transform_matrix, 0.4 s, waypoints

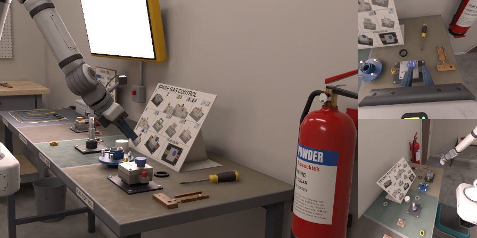R 458 -226 173, 66 -1 -75, -2 -100 0, 24. Camera -104 -1396 465, 52 83 -18, 85 -52 3
matrix: 0.750 -0.016 0.661 0.458 -0.014 -1.000 -0.008 -0.226 0.661 -0.003 -0.750 0.173; gripper: 0.024

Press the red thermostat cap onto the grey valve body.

matrix: 0.750 -0.005 0.661 0.451 -0.009 -1.000 0.003 -0.222 0.661 -0.008 -0.750 0.185; gripper: 0.077
